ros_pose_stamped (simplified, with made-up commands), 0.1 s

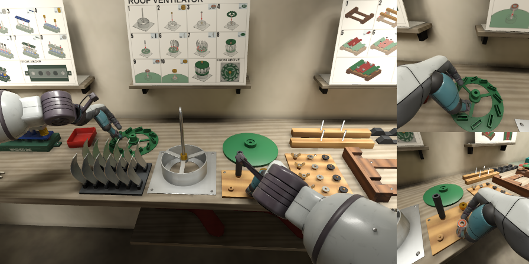R 754 -177 22, 25 48 -84, 91 -41 3, 10, tips 22 37 153, 24 82 154, 9 54 87. L 801 357 59, 35 -40 -85, -76 -65 -1, 29, tips 21 -24 153, 22 -92 155, 8 -54 93. Base. Camera 196 -264 574, 75 36 -55, 41 -91 -3
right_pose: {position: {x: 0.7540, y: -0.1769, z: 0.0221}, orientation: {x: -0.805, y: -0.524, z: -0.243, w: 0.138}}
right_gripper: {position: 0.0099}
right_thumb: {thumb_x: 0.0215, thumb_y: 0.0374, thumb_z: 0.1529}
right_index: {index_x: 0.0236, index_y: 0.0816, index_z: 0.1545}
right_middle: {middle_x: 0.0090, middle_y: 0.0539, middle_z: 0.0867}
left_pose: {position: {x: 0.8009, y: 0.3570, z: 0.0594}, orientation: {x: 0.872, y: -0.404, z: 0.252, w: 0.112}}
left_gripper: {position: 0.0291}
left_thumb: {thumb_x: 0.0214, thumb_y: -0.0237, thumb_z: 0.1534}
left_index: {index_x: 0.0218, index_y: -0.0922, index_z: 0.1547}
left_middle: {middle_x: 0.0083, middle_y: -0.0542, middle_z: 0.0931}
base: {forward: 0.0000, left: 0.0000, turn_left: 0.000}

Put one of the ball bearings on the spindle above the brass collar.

right_pose: {position: {x: 0.7540, y: -0.1769, z: 0.0241}, orientation: {x: -0.805, y: -0.524, z: -0.243, w: 0.138}}
right_gripper: {position: 0.0000}
right_thumb: {thumb_x: 0.0225, thumb_y: 0.0472, thumb_z: 0.1502}
right_index: {index_x: 0.0251, index_y: 0.0710, index_z: 0.1517}
right_middle: {middle_x: 0.0089, middle_y: 0.0539, middle_z: 0.0827}
left_gripper: {position: 0.0293}
left_thumb: {thumb_x: 0.0212, thumb_y: -0.0239, thumb_z: 0.1534}
left_index: {index_x: 0.0216, index_y: -0.0923, index_z: 0.1547}
left_middle: {middle_x: 0.0082, middle_y: -0.0536, middle_z: 0.0928}
base: {forward: 0.0000, left: 0.0001, turn_left: 0.000}
